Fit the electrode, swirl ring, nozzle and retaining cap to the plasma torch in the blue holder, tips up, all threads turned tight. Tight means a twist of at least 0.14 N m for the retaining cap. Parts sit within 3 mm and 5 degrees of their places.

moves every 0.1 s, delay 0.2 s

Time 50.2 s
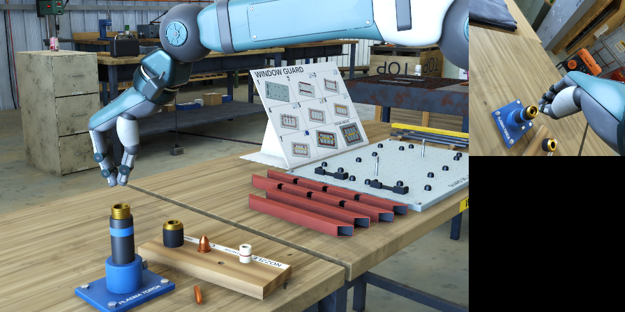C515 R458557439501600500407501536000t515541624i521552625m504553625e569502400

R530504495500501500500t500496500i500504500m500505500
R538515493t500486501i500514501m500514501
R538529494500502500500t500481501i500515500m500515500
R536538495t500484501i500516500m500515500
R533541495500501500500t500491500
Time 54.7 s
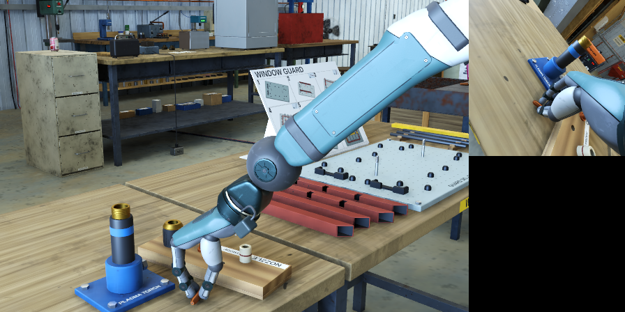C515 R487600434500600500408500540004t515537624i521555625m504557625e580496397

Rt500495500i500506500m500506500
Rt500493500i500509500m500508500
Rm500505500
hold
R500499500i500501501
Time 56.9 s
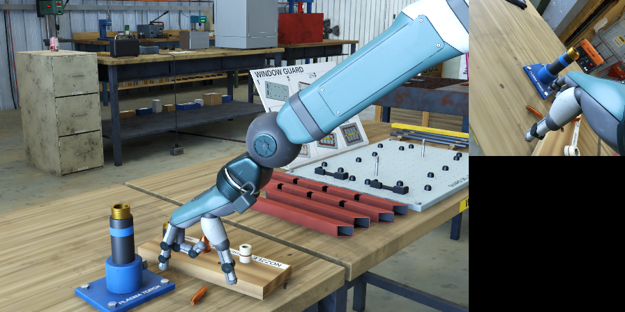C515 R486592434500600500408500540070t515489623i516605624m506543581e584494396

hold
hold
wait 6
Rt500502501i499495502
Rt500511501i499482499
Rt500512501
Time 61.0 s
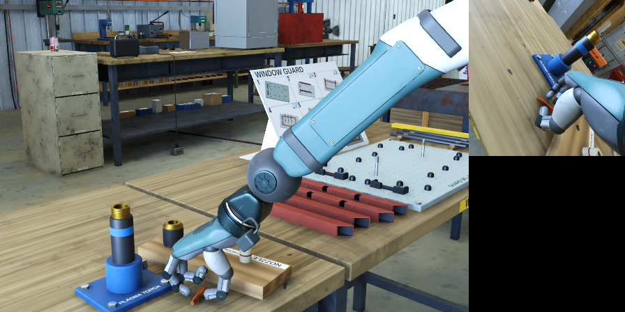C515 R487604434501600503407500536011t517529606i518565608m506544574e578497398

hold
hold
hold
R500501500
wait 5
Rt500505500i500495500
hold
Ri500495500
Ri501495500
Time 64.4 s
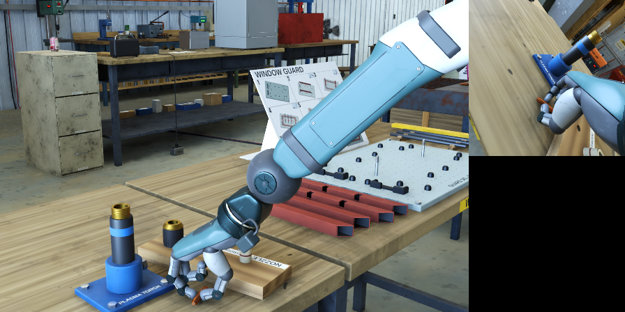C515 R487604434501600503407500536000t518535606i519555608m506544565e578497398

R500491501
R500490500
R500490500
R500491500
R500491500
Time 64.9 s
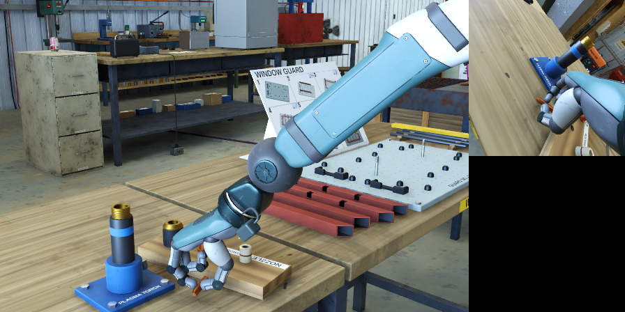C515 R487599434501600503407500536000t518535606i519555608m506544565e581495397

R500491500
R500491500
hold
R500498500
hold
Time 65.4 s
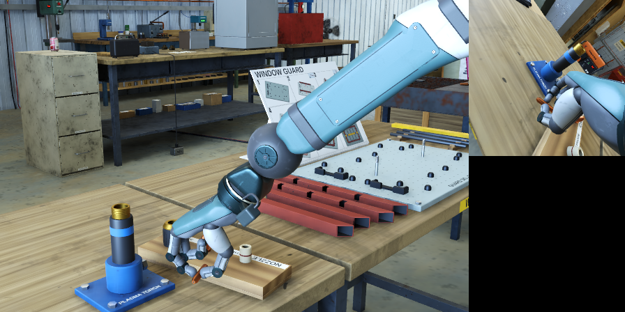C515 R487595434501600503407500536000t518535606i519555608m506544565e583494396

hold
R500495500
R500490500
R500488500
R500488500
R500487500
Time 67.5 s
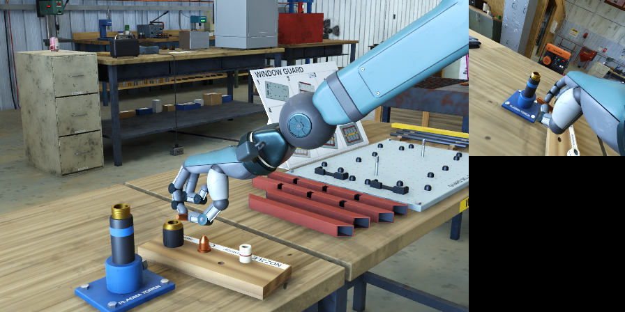C515 R482572435458590489433478571000t517535606i519555608m506544565e596489391

R494492502491508514500
R493492502491507514500
R493493502491507514500
R493493502490506515500
R492494502490506515500
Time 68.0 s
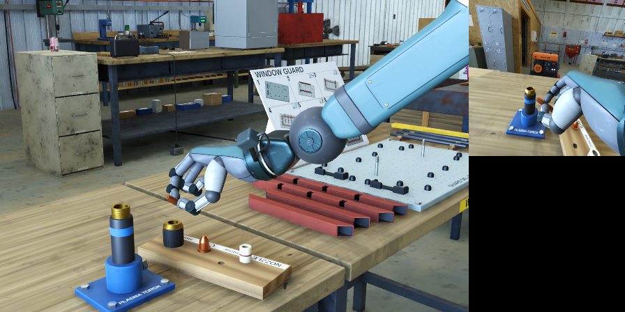C515 R478566436432571484454475585000t517535606i519555608m506544565e595489391

R491495502490505515500
R490495502490504514500
R490496502490504514500
R490496502489503515500
R490498502489503515500
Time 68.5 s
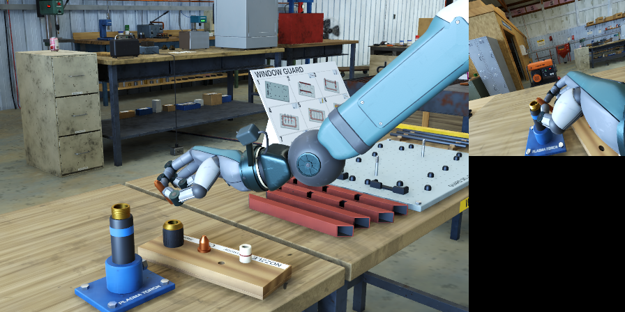C515 R472562437413546480469482593000t517535606i519555608m506544565e590491394

R489498503490502515500
R489499503489501515500
R489499503489501515500
R488500503490500515500
R488501502491500512500
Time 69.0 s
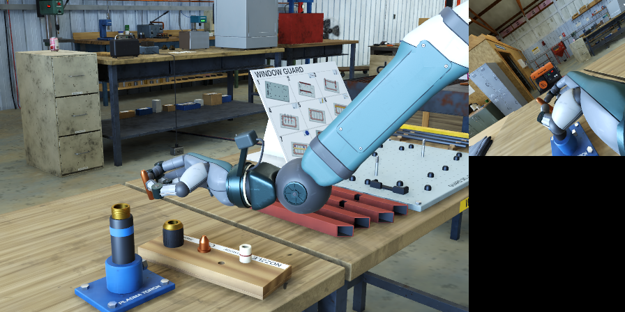C515 R466560438404518477476492597000t517535606i519555608m506544565e582495397

R488501502493499509500
R488500502496499505500
R488501503
R490501502
R493501502
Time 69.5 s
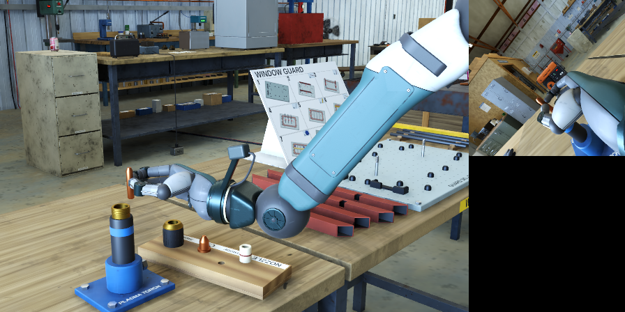C515 R459559439403495476476502597000t517535606i519555608m506544565e572500400

R497500501
hold
R500500500
hold
hold
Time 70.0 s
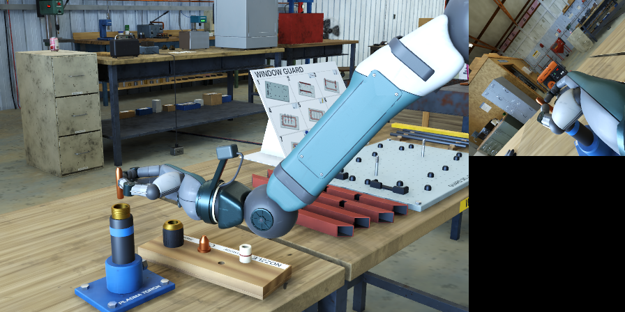C515 R456560440403496475475502597000t517535606i519555608m506544565e571501401

R500503500
R500507500
R500510500
R500510500
R500509500
R500508500
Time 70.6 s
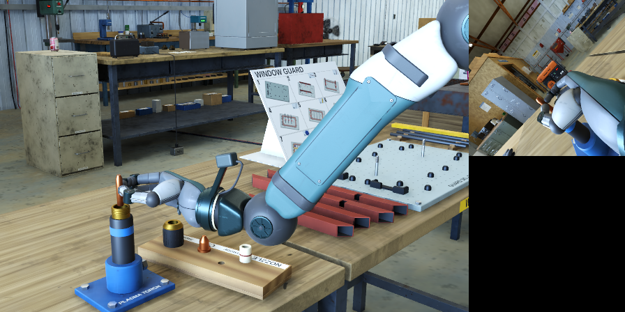C515 R456563440403496475475502597000t517535606i519555608m506544565e569503401

R500507500
R500506500
R500504501
hold
R500501500
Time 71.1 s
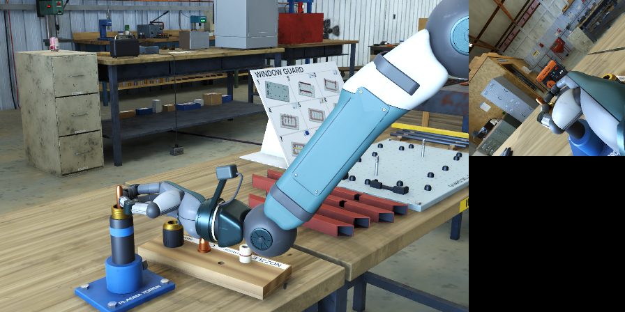C515 R456567440403495475475502597000t518535606i519555608m506544565e567504402

hold
Rt500503499i500498499
Rt500501500i500499500
Rt500499500i500501500
Rt500496501i500503500
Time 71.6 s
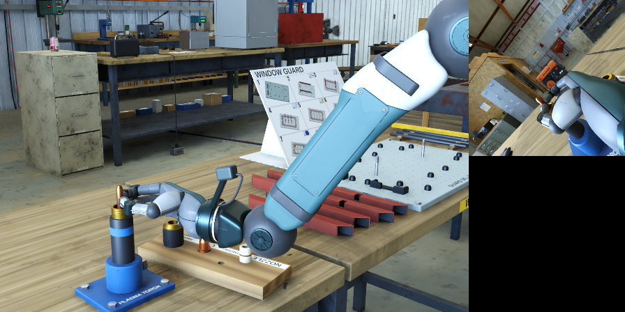C515 R456567440403496475475502597000t518534606i519555608m506544565e566505403

Rt500494501i500506500
Rt500494500i499510500m500499504
Rt500497499m500500506
Rm500500506
Rt499496500i499506500m500500505
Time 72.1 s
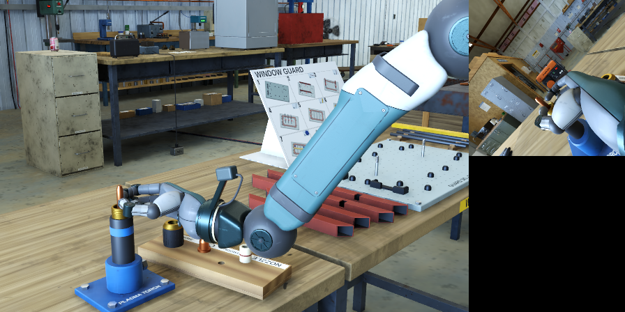C515 R456567440403496475475502597011t518528607i518564608m506543568e566505403

R504499501t498487503i498514501
R507498502500501500500t498488502i498513501m500500502
R510495503503501496500
R513494503507502491500m500500501
R515493504509502488500
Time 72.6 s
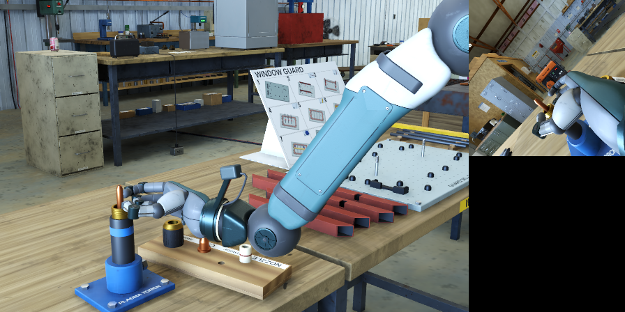C515 R459566441403498476476500597030t516515608i516579609m506543573e569503402

R516493504510501486500
R515494504509501486500
R514495503508500488500
R511496503507500490500
R508498502505500492500
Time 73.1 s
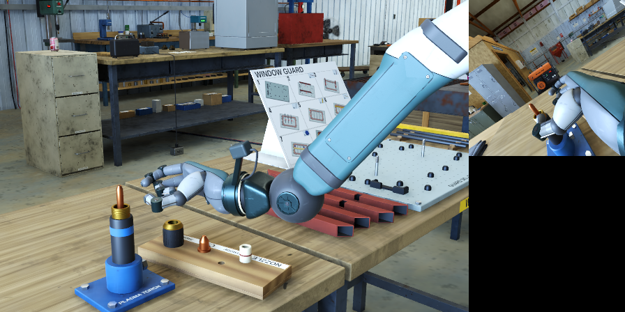C515 R467564443405525480477490597031t516515608i516579609m506543574e581495398

R505499501
R501499501501500499500
hold
hold
hold
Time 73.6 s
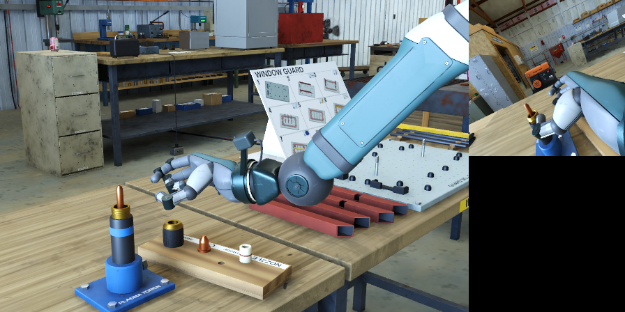C515 R469564443407533482476486596031t516515608i516579609m506543574e584494397

Rt500498503i500503505m500500504
Rt502491511i500511513m499502520
Rt502483515i503520515m498522542
Rt497479511i504518509m498555544
Rt499484504i505513501m499553528
Rt499490500m500539508
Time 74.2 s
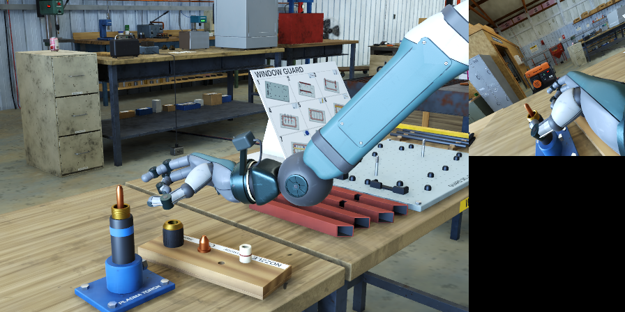C515 R469564443407533482476486596059t518502622i517598625m505554608e584494397

Rt500495499m500518500
hold
hold
R504500501502500497500t500507502i500492502m500494500
R508500502504500494500t500512502i500483502m500488500
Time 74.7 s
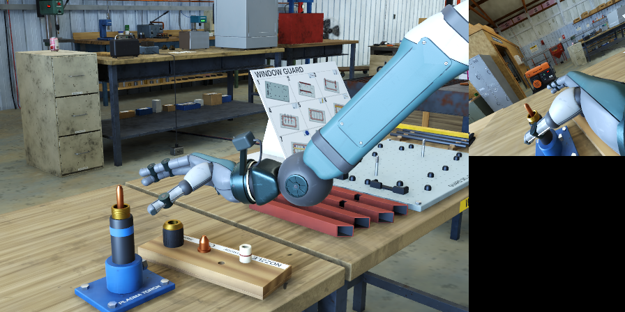C515 R469564443407533482476486596096t515488623i521606624m504606625e584494397

R510498503505500492500t500511501m500488500
R510498504506499491500t500511500i500489500m500489500
R511500504507499489500t500509500i500491500m500488500
R513500505507499488500t500510500i500490500m500488500
R514500505507498487500t500510500i500490500m500488500
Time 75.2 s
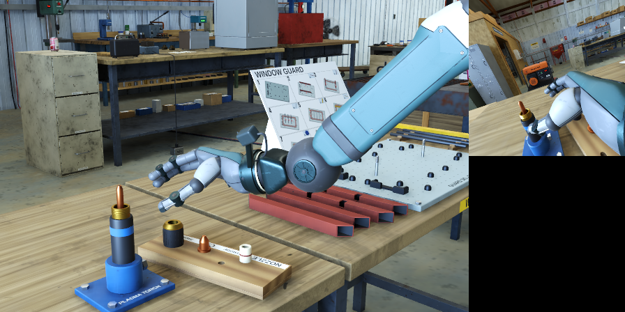C515 R474564445413546484473481595071t515503625i521588626m504591626e589492396

R515501505508497486500t500509500i500489500m500488500
R514502505508497486500t500509500i500494500m500490500
R514502506507497486500t500509500i500494500
R514503506507496487500t500500499i500496499m500499499
R514504505507496487500t500504499i500494499m500497499
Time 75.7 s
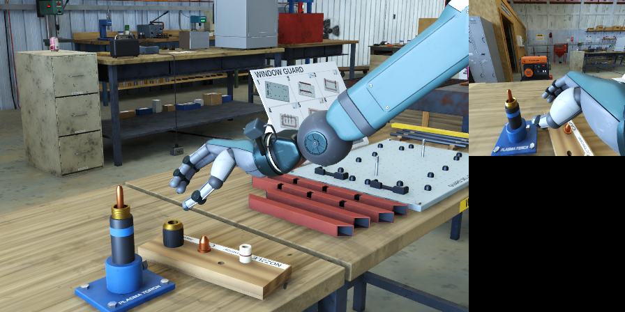C515 R483566448430571489462476590039t515518625i521573626m504572626e597489393

R513504505506495486500t500501500i500499500m500499500
R513504506506495486500t500506500i500498500m500498500
R513506506506494487500t500503500i500502500m500500501
R512506505505494487500
R512507505505494487500m500501500
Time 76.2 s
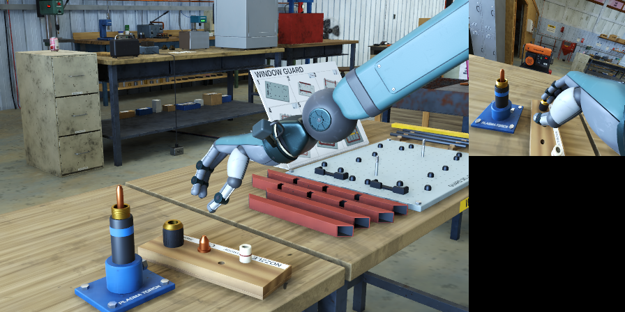C515 R491569451451587493448477582031t516523624i521568625m504570625e600489392

R512508505505493487500
R511509505505492487500
R510509505504492487500
R510511504504492487500
R510511504503491488500
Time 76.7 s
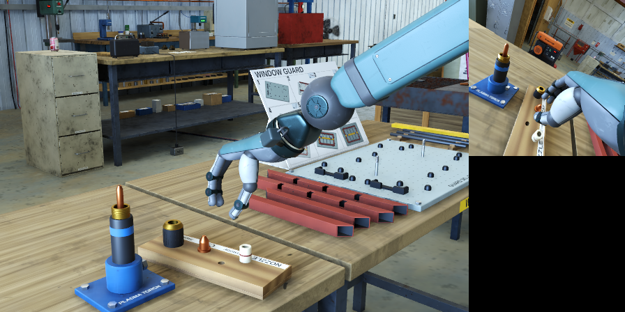C515 R498573453472596496434484574032t516523624i521570625m504571625e600489392

R509512504503491488500
R508512504503491489500
R506511503502492490500
R505511502501494492500
R505510502501497496500
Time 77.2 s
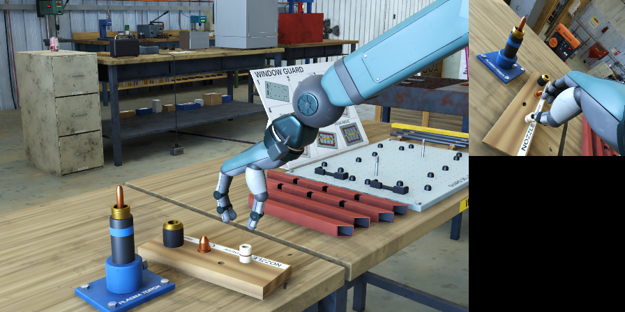C515 R503580455495600500421496561032t516523624i521570625m504571625e597490395

R504508502
R503506501
R502506501
hold
hold
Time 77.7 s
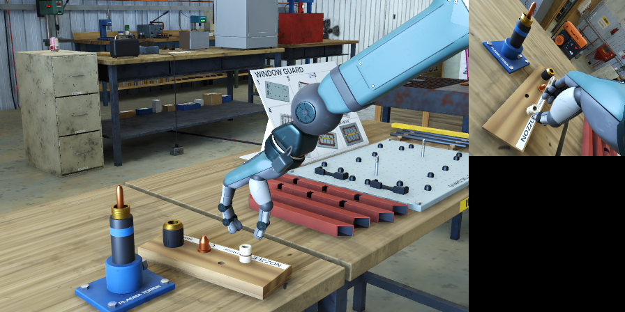C515 R506585456500600500418500558032t516523624i521570625m504571625e594490397

hold
R499508497t500502500i500499500m500499500
R498516495t500506499i500497499m500498499
R498517497500499500500t500502500i500499500m500499500
R499514499t500504499i500497500m500498500
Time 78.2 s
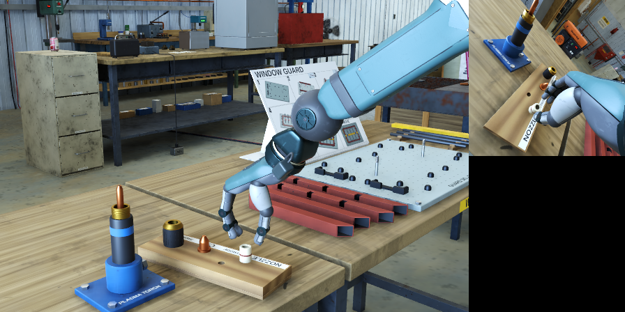C515 R505588455500600500418500558029t516525624i521569625m504570625e593491397

R500508500t500499500i500501500m500500501
R500503500t500504500i500498500m500499500
Rt499499500i501500500
Rt500503500i500497500m500498500
Ri500497500m500495500
Ri500497500
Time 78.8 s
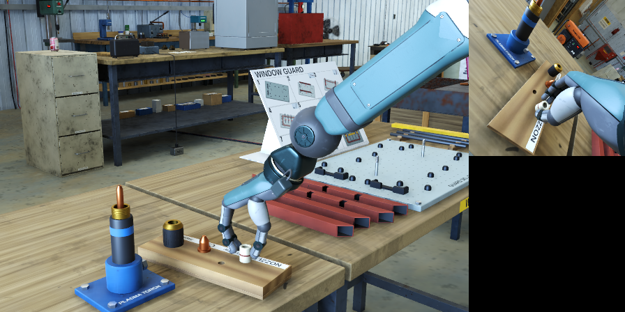C515 R505593455500600500418500557025t515528624i521567625m504568625e591492399

Rt499502501i500497501m500495500
Rt499502501i500497501m500495500
Rt500503500i500495500m500495500
Rt500505500i500493500m500495500
Rt500501500i500495500m500500499
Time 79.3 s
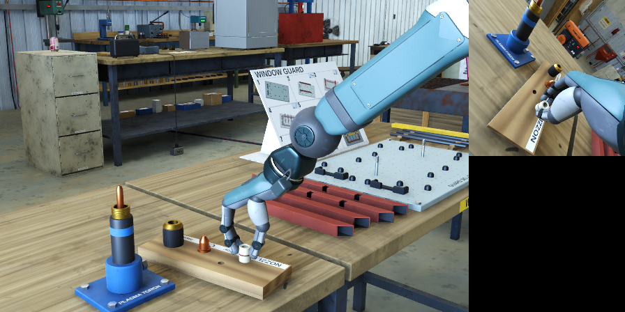C515 R505592455500600500418500557016t515531625i521563626m504561625e591492399

Rt500505499i500497499m500499499
Rt501510497i500496498m500498499
Rt501509497
Rt501506498i499497498m500498499
Ri499496498
